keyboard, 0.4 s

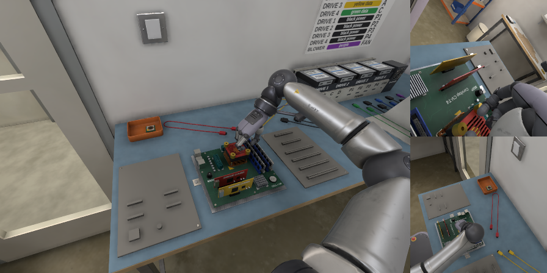R 125 394 388, 0 100 0, -85 0 -53, 13, tips 14 21 90, 14 58 92, 5 36 62, -9 33 55. Base. Head -30 42. Camera 476, 0 67 74, 100 0 0

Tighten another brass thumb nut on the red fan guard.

> d2 f16 q1
